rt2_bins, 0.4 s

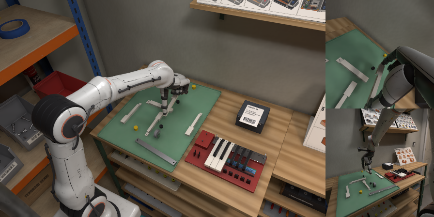R 646 -27 989, -1 2 -100, 100 5 -1, 94, tips 21 -11 176, 21 143 177, 9 64 88, -15 61 79, -31 59 72. Base. Camera -86 -450 1801, 58 38 -71, 47 -88 -9

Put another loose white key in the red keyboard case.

0 114 100 127 128 130 50 108 128 128 128 128 128 128 128 128 128 128 128 128 128 128 128 128 128 128
